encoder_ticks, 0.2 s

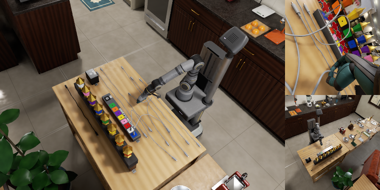R joints 69 -8 57 128 -1 16 -15, 453 -92 51, 0 -29 -96, 100 0 0, 0, tips 15 32 90, 16 44 92, 6 38 53. Torso joints 416. Base. Camera 1065 677 1444, -38 -46 -80, -82 58 5
2838,1958,2697,3507,2042,2235,1874,0,15,32,90,16,44,92,6,38,53,416,0,0,2048

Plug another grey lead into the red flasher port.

3026,1935,2930,3544,1892,2178,2058,0,16,41,86,18,35,86,5,38,53,416,0,0,2048
